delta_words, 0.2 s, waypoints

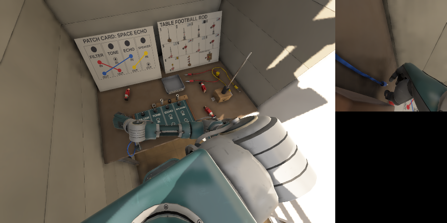R -236 627 279, -5 68 73, -100 2 -9, 14, tips 15 26 124, 15 67 125, 7 44 74, -10 40 66, -22 39 59. Head -30 63. Camera 1398, 0 89 45, 100 0 0

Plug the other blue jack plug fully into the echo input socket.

R left 1 down 14 tipaway 0 close 2t500502500i500498500m500500500r500500500l500500500
